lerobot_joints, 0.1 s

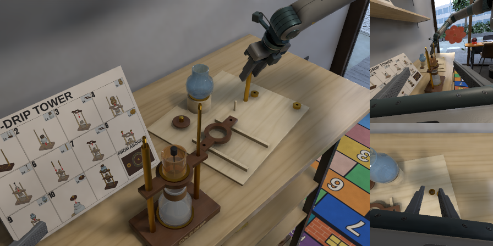R joints 89 58 -122 100 -129 50 84, 653 -454 915, 42 -16 -90, -35 -94 0, 40. L joints -2 67 -6 97 151 -70 87, 484 357 1112, 19 -98 -10, -98 -19 0, 128. Torso joints 839. Camera 189 480 1611, 46 -59 -67, -78 -62 1
{"right_j1.pos": 88.9, "right_j2.pos": 58.2, "right_j3.pos": -122.2, "right_j4.pos": 100.5, "right_j5.pos": -129.3, "right_j6.pos": 50.3, "right_j7.pos": 84.5, "right_grip.pos": 31, "left_j1.pos": -1.7, "left_j2.pos": 67.0, "left_j3.pos": -6.5, "left_j4.pos": 97.1, "left_j5.pos": 151.5, "left_j6.pos": -69.6, "left_j7.pos": 86.7, "left_grip.pos": 100, "t1.pos": 839.2}

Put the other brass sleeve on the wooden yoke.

{"right_j1.pos": 88.9, "right_j2.pos": 58.2, "right_j3.pos": -122.2, "right_j4.pos": 100.4, "right_j5.pos": -129.2, "right_j6.pos": 50.3, "right_j7.pos": 84.3, "right_grip.pos": 0, "left_j1.pos": -1.7, "left_j2.pos": 67.0, "left_j3.pos": -6.5, "left_j4.pos": 97.1, "left_j5.pos": 151.5, "left_j6.pos": -69.6, "left_j7.pos": 86.7, "left_grip.pos": 100, "t1.pos": 839.2}
